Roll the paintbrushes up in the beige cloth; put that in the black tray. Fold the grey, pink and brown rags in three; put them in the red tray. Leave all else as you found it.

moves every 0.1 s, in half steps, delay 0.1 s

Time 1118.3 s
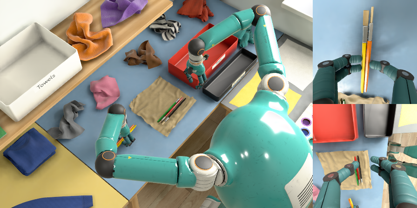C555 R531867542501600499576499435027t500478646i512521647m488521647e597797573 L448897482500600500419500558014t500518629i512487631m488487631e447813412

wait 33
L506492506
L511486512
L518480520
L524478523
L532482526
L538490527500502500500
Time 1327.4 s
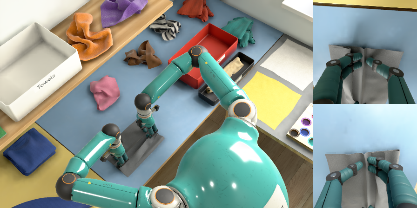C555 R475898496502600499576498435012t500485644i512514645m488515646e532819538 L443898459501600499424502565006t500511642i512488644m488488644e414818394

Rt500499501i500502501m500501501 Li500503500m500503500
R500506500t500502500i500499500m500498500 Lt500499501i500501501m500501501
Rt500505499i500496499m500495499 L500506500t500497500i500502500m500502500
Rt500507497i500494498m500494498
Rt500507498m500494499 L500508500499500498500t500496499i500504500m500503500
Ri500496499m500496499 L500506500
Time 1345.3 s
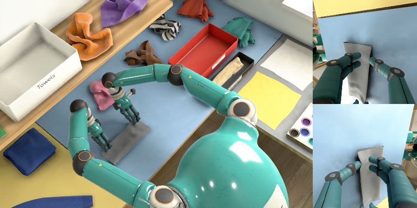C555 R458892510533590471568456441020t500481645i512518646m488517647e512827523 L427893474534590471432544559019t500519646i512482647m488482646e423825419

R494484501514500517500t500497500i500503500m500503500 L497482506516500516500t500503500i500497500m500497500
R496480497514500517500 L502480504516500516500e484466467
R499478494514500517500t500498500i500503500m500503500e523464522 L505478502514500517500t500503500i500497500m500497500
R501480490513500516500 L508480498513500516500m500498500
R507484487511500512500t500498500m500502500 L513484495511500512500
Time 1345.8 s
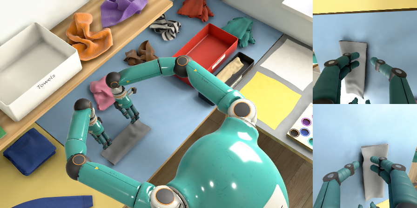C555 R456888510518597484574475437027t500478645i512521646m488521647e519819529 L427888475518597484427525564027t500523646i512479647m488478646e419817411

R513492482509500509500 L519492492509498509500m500499500
R515494481507500508500i500501500m500501500 L522494490507498508500t500501500i500499500m500499500
R515496478506500506500 L525496487506500506500
R515496478506500506500t500499500i500501500m500501500 L526496488506500506500t500501500i500499500m500499500
R517496477506500506500i500501500 L525496487506500506500i500499500
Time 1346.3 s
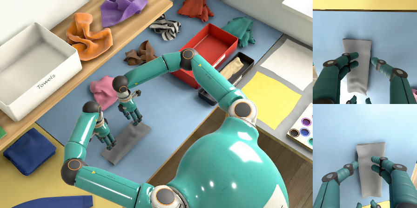C555 R459886504511599491575486435030t500476645i512523646m488523647e523815532 L432886473510599491425514565030t500524646i512477647m488477647e417814405

R517494477504500507500t500499500i500501500m500501500 L526496488506500506500t500501500i500499500m500499500
R517496477503500505500i500501500 L526496488506500506500
R515496478505500504500t500499500i500501500m500501500 L525496487505500504500t500501500i500499500m500499500
R515496478506500506500i500501500 L525496487505500504500
R515496478506500506500 L523496488506500506500
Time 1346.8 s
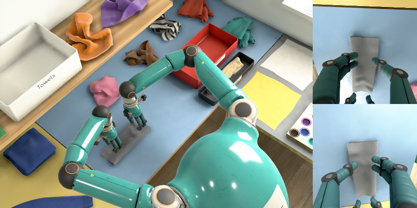C555 R463885498505600496576494435032t500475645i512524647m488524647e526812534 L439885470505600496424506565032t500525646i512476647m488476647e416812401

R514498483505500504500 L519496492506500506500
R509498488502500504500 L515498494
R503498494501500502500
L502500499
hold
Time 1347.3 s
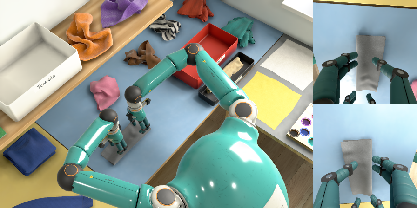C555 R466884495501600499576499435033t500474645i512525647m488524647e527811534 L442885468502600499424502565033t500526646i512476647m488476647e416811400

hold
hold
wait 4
R498508501 L500506500
R496516502 L499514503
R496524502500502500500 L499522503499500503500
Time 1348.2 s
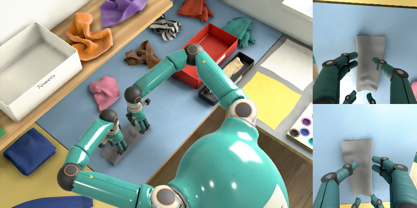C555 R465886495501600499576498435033t500474645i512525647m488524647e526812534 L442886468502600499424502565033t500526646i512476647m488476647e416812400

R495530503 L497528504
R495532503 L499532503500502500500
R496530502 L499530503
R497524499 L498524501
R500518500 L500520500
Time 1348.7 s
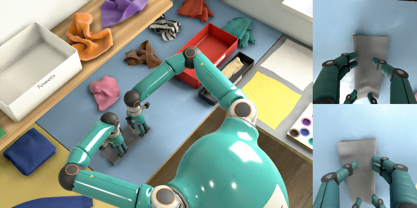C555 R464893496501600499575498434033t500474645i512525647m488524647e525817534 L442893469501600499425502566033t500526646i512476647m488476647e416816402

hold
R500502500
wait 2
L500502500m500498501
L500504500e501494502
R500502500
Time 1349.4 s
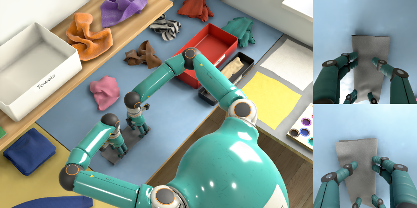C555 R464894495501600499575498434033t500474645i512525647m488524647e525817534 L442895469501600499425501566032t500526646i512476647m488476646e416816402

R500506500 L500508500
R500500500 L500500500
hold
Lm500499500
Lm500500499
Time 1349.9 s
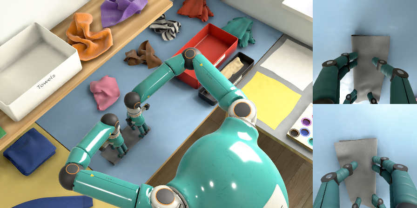C555 R464895495501600499575498434033t500474645i512525647m488524647e525817534 L442895469501600499425501566033t500526646i512476647m488475646e416815402

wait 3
L499502498
R500502500 L499504498
R500504500 L500506500
R500506500 L500506500
R500506500 L500506500
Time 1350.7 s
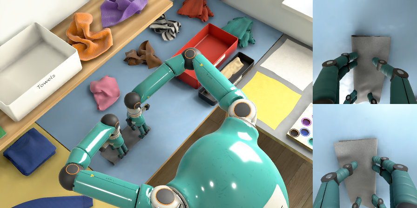C555 R464895495501600499575498434033t500474645i512525647m488524647e525818534 L442896469501600499425501566033t500526646i512476647m488475646e416816402

R500506500 L500506500i500499500m500500501
hold
R500502500 L500502500
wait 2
Li500498500
Rt500502500i500499500m500498500 L500502500t500499500i500501500m500501500
R500504500t500505499i500496499m500495499 L500504500
Rt500509497i500493498m500493498 Lt500498499i500500501
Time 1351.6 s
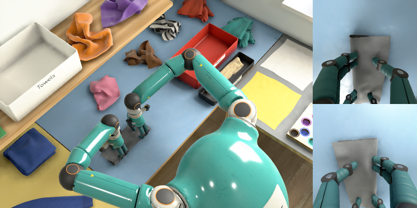C555 R464896495501600499575498434032t500475645i512524647m488524647e525819534 L442896469501600499425502566031t500525646i512476646m488476647e416816402

R500506500t500511497i500491498m500491498 L500504500t500494498i500502499m500504499
Rm500493498 Lt500490497i500505498m500507498
R500504500t500505499i500495499m500495499 L500504500t500490497i500507498m500508498
Rt500504499i500496499m500496499 Lt500492498i500506499m500507499
R500504500499500498500t500501500i500498500m500498500 L500502500t500504503i500498502m500498502
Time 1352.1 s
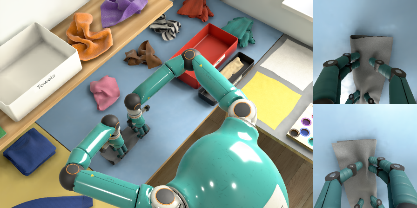C555 R464897495501600499575498434010t500487642i512515644m488514644e525819534 L442897469501600499425502566013t500514642i512483644m488484645e416817403

R500500500500500500500i500498500m500498500 L500500500t500504503i500497502m500498502
Rt500501501 Lt500498500i500501500m500502500
Rm500498500 Lt500491497i500506498m500506498
Ri500498500m500498500 Lt500490497i500507498m500507498
Rt500502500m500497500 Li500506499
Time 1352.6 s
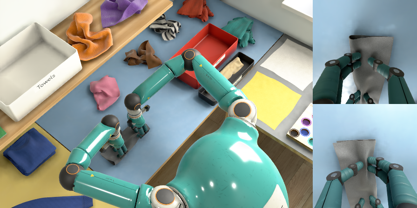C555 R464897495501600499575498434008t500488643i512513644m488512645e525819534 L442897469501600499425501566008t500512643i512485645m488487645e416817403

Rt500500501m500499500 Lt500499500i500502500m500502500
Rt500502500i500498500m500497500 Lt500498500i500503500m500502500
R500502500t500505498i500495499m500495499 L500502500t500497500i500503500m500503500
R500504500t500506498m500494499 L500506500t500496499
Ri500495499 L500506500i500503499m500503499
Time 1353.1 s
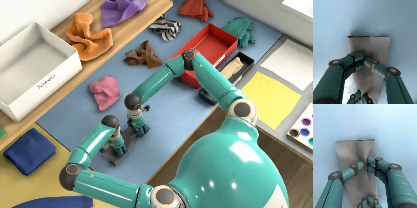C555 R464897495501600499575498434002t500491643i512511644m488510645e525819534 L442898469501600499425501566000t500506642i512491644m488492644e416817403

R498504501t500505498 L500506500t500499500i500502500m500502500
Ri500495499m500495498 L500506500t500501501i500500501m500500501
R500506500 L500506500t500503502i500498502m500498502
hold
Rt500505498
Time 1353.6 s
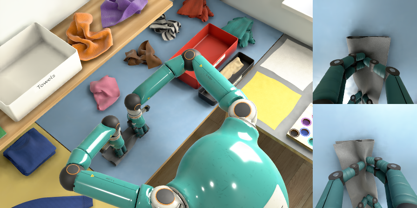C555 R464897495501600499575498434001t500491643i512510645m488509645e524819534 L442898469501600499425501566000t500507643i512492644m488494644e416817403

Lt500502501
Lt500499500i500499501m500499501
R499504503 L498506501m500500501
L498504501t500496499i500502500m500502500
Lt500494497i500503499m500504499
Li500504499
L500506500t500495498m500504499
R500506500m500495499
hold
Lt500496498m500503499
Li500503499
R499504503i500495499
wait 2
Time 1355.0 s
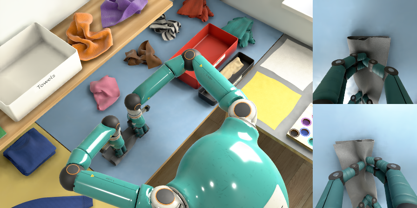C555 R464897495501600499575498434000t500491644i512509645m488508645e525819534 L442898468501600499425501566000t500503642i512496644m488495644e416817403

Rt500506498 Li500502500
hold
hold
Rm500494498
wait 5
Rm500495498 L498504501
L496502502
Lt500496499
R499502503t500504499i500496499m500497499 L498500501t500498500i500501500m500502500
Rt500499500i500501500m500501500 L498498501t500503502i500498501m500498501
Rt500495501i500504501m500504501 L498498501t500508503i500495502m500495502
